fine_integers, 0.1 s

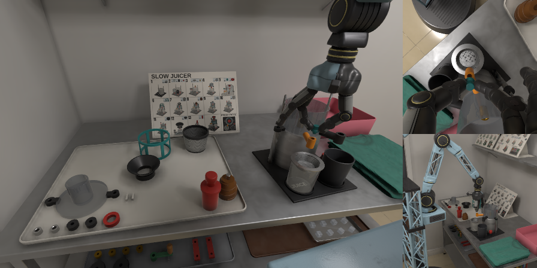R 484 -134 232, 0 0 -100, 74 67 0, 10, tips 0 -18 175, 30 96 176, 0 16 178, -30 94 177. Camera 83 333 500, 83 -24 -51, -28 -96 1
48441,-13394,23199,12792,28679,41,1025,0,-1766,17511,3034,9588,17593,0,1588,17782,-3034,9418,17651

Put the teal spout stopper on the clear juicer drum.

48425,-13323,22863,12796,28662,-1,0,0,-842,17126,3034,9637,17581,0,-111,17079,-3034,9409,17659
